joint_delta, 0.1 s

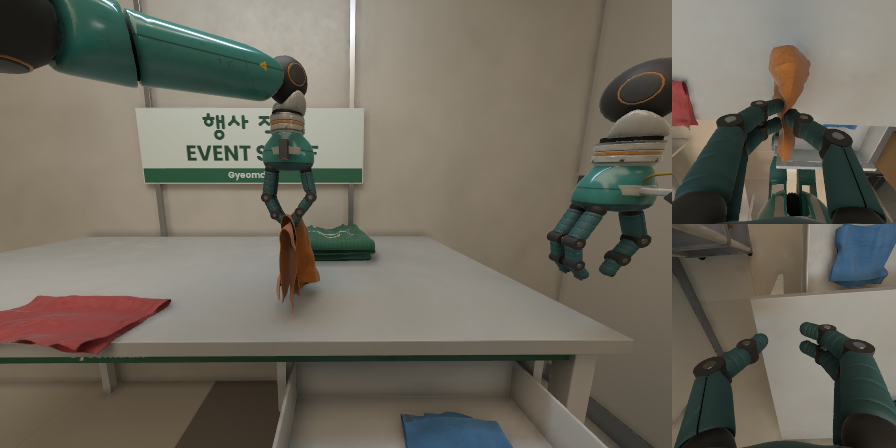R joints 77 85 -53 97 90 -85 -58, 520 -386 908, 10 0 -99, 1 100 0, 35, tips 0 -27 146, 12 25 147, -12 25 147. L joints 110 38 -69 61 -89 97 -43, 611 85 970, 0 0 -100, 0 -100 0, 0, tips 0 8 146, 12 -8 148, -12 -7 147. Torso joints 428. Base. Head 0 9. Camera 195 0 1021, 99 0 -15, 0 -100 0

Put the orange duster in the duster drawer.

R500500500500500500500501t500501500i500500500m500500500 L500502502526503502524500t500473484i500524487m500519490 E499500
